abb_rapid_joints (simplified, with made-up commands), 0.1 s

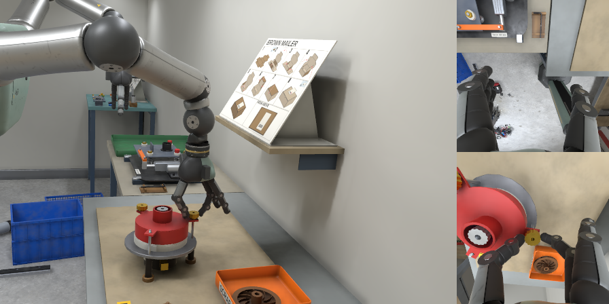R joints 105 34 -119 91 -69 12 127, 575 -231 154, 1 0 -100, 95 32 0, 25, tips 0 -22 145, 23 85 143, 0 20 146, -23 85 143. L joints -8 132 7 126 -60 30 -130, 398 392 312, 0 0 -100, 0 -100 0, 126, tips 0 76 145, 23 -74 147, 0 -74 147, -23 -74 147. Torso joints 824. Base. Camera 372 -1280 572, 25 94 -23, 97 -24 8
T_ROB_R: MoveAbsJ [105.4,34.4,-119.1,91.1,-69.3,11.7,127.3], v10, fine, tool0;
T_ROB_R: g_MoveTo 24.9;
T_ROB_R: Set_thumb [0.0,-22.4,145.0];
T_ROB_R: Set_index [23.0,84.5,142.9];
T_ROB_R: Set_middle [0.0,20.2,146.5];
T_ROB_R: Set_ring [-23.0,84.7,142.6];
T_ROB_L: MoveAbsJ [-7.9,131.8,7.3,126.3,-60.3,30.4,-129.6], v10, fine, tool0;
T_ROB_L: g_MoveTo 126.1;
T_ROB_L: Set_thumb [0.0,75.8,144.9];
T_ROB_L: Set_index [23.0,-74.1,146.5];
T_ROB_L: Set_middle [0.0,-74.1,146.5];
T_ROB_L: Set_ring [-23.0,-74.1,146.5];
Set_torso [824.3];
Set_base [0.0,0.0,0.0];

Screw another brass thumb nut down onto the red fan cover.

T_ROB_R: MoveAbsJ [108.1,33.1,-123.7,92.0,-65.9,13.7,100.2], v200, fine, tool0;
T_ROB_R: g_MoveTo 28.9;
T_ROB_R: Set_thumb [0.0,-24.1,144.9];
T_ROB_R: Set_index [23.0,86.6,141.7];
T_ROB_R: Set_middle [0.0,22.4,146.4];
T_ROB_R: Set_ring [-23.0,85.7,141.6];
T_ROB_L: MoveAbsJ [-8.0,131.8,7.3,126.3,-60.2,30.3,-129.6], v10, fine, tool0;
Set_base [0.0,0.1,0.0];
